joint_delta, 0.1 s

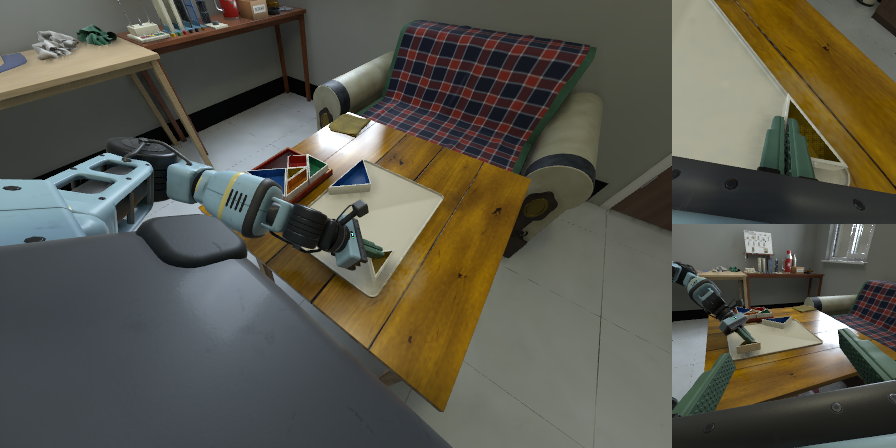R joints 44 33 23 117 112 -79 119, 469 -281 897, 36 93 -7, 91 -33 27, 110. L joints 92 61 -88 126 -156 36 47, 498 152 673, 57 -53 -63, -68 -74 0, 3. Torso joints 252. Base. Head 40 52. Camera 218 48 1145, 47 40 -79, 64 -77 0

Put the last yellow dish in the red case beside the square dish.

L532538524532554530498497 B500500500
